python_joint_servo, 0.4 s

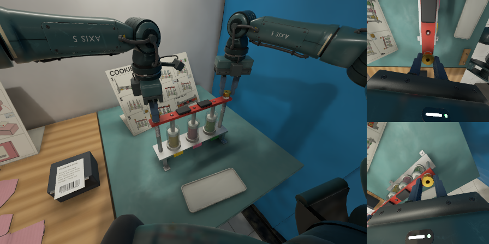R joints 110 52 -104 81 -78 94 -135, 517 -338 233, 0 0 -100, -28 -96 0, 29. L joints 114 -1 -107 71 -62 82 154, 472 -61 233, 0 0 -100, -100 5 0, 28. Torso joints 376. Base. Head -19 41. Camera 109 -27 512, 71 -24 -66, -33 -95 0
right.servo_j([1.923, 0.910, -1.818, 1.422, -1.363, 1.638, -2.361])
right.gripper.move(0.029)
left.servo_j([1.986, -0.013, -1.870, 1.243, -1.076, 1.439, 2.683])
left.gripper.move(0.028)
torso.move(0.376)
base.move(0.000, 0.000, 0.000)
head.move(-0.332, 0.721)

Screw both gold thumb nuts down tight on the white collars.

right.servo_j([1.968, 0.899, -1.887, 1.422, -1.329, 1.609, -1.605])
right.gripper.move(0.019)
left.servo_j([1.930, 0.005, -1.786, 1.247, -1.164, 1.491, 1.952])
left.gripper.move(0.018)
head.move(-0.334, 0.721)
